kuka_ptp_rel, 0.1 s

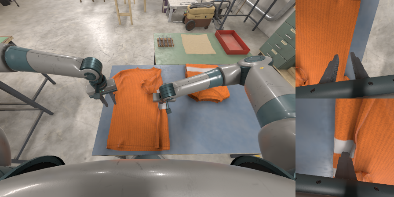R joints 75 28 -112 119 43 -76 103, 524 -92 829, 34 0 -94, -1 100 0, 0. L joints 92 47 -112 130 77 -73 105, 452 216 940, 0 0 -100, -35 94 0, 37. Torso joints 790. Base. Head 0 57. Camera 126 1 1501, 54 0 -84, 0 -100 0

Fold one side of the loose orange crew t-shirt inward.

R: PTP_REL {A1 -0.41, A2 -0.37, A3 0.02, A4 0.80, A5 -0.46, A6 -0.93, A7 0.90}
R: GRIP(0.3)
